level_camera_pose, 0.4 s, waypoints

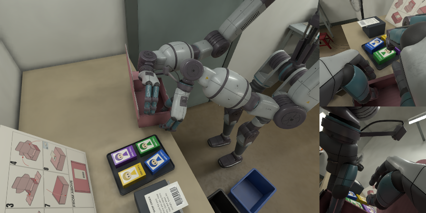R -3 541 460, -3 62 -78, 9 -78 -62, 26, tips 21 35 153, 30 81 154, 6 81 154. L 54 634 482, -47 88 10, -22 -22 95, 27, tips 21 -34 153, 30 -82 154, 6 -82 154. Base. Camera 1474, 5 75 66, 100 -7 0
R499635365497562422509422438026t500500500i500500500m500500500 L514659370453588510478478595027t500500500i500500500m500500500 B500500500

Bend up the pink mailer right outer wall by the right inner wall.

R505635389487575435464435433031t500497500i500503500m500503500 L517648372459590514497484599033t500503500i500497500m500497500
